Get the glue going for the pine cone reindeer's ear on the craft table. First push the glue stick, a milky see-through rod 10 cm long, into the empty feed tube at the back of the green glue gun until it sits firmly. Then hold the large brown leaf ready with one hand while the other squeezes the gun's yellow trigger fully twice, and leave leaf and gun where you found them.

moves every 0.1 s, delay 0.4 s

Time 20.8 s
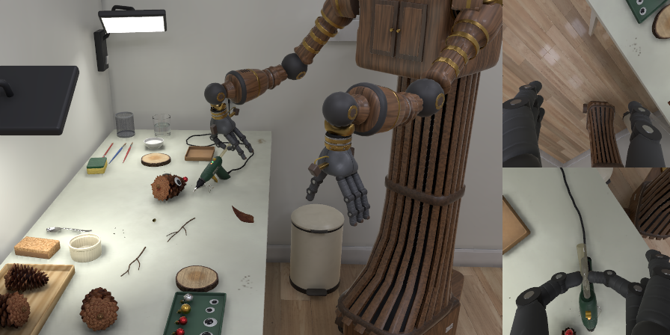C523 R474685737515596522583500444005t500486629i523590638m500509631r477590638e537615770 L545646546500600500433500574126t500576645i523426647m500426647r477426647e608598603

hold
R502498502
R503497504
R504496506
R505495507
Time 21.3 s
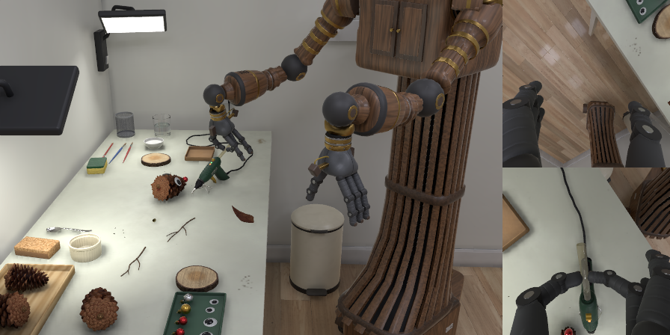C523 R474685736515596522583500444005t500486629i523590638m500509631r477590638e537616768 L545646546500600500433500574126t500576645i523426647m500426647r477426647e608598603

R505496507
R504497505
R502498503
hold
hold
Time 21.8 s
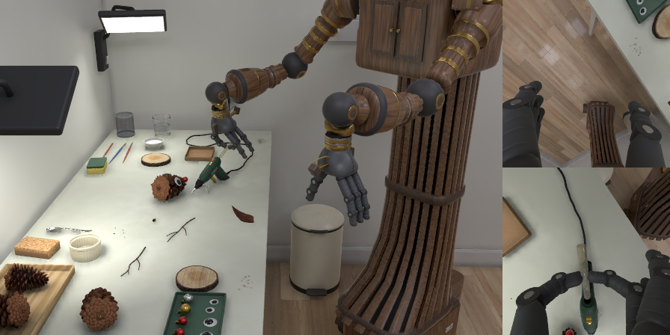C523 R476684738515596522583500444005t500486629i523590638m500509631r477590638e537615772 L545646546500600500433500574126t500576645i523426647m500426647r477426647e608598603

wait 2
R499501498
R497502495
R496503494
R497503494
R497503494
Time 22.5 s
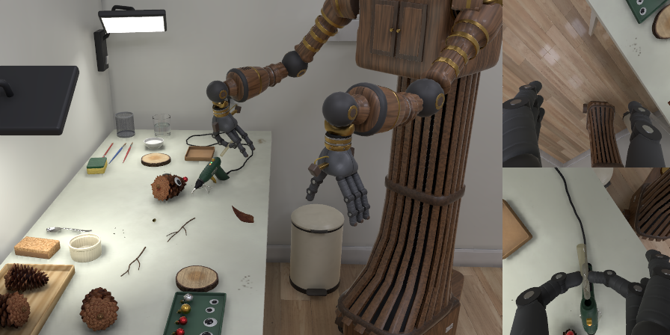C523 R476683739515596522583500444005t500486629i523590638m500509631r477590638e538614774 L545646546500600500433500574126t500576645i523426647m500426647r477426647e608598603

R497502495
R497502496500501501500
R497502496
R497502496
R498502497
